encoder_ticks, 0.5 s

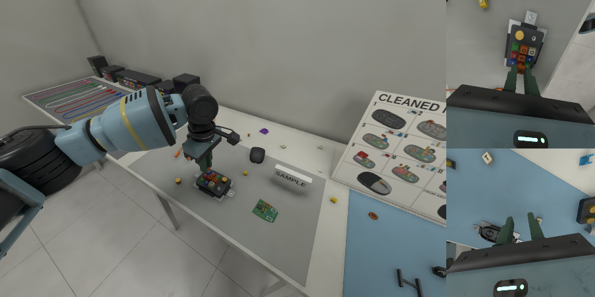R joints 105 120 -83 93 99 -82 -32, 198 -719 82, 1 1 -100, 8 -100 -1, 30. L joints 114 17 -80 86 84 -98 -55, 540 53 80, -1 0 -100, -84 54 1, 16. Torso joints 353. Base. Head 0 43. Camera 215 0 457, 73 0 -68, 0 -100 0
3239,3416,1104,3104,3172,1111,1681,30,3351,2247,1137,3029,2999,936,1425,16,353,0,0,2048,2047,2538

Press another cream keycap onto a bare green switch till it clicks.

3253,3399,1087,2970,3170,1101,1618,30,3350,2246,1137,3028,2999,936,1425,13,354,0,0,2048,2047,2537
